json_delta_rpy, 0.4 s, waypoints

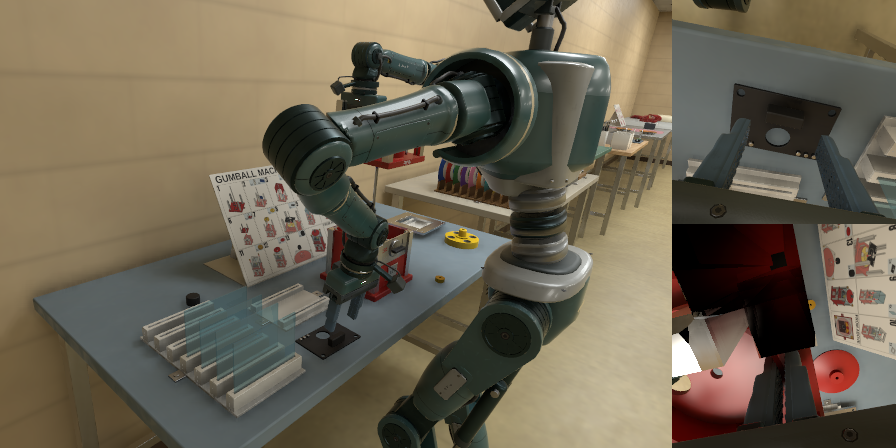R 423 -3 1085, 2 0 -100, 100 0 2, 5. L 221 290 787, 21 -1 -98, 6 100 0, 58. Base. Camera -232 909 1255, 58 -74 -33, -77 -63 6

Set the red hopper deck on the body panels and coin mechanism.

{"right": {"position": {"x": 1.9, "y": -1.8, "z": -139.8}, "rotation": {"roll": 0.0, "pitch": 2.4, "yaw": -1.0}, "grip": 0.00}, "left": {"position": {"x": 0.0, "y": 0.0, "z": 0.1}}}
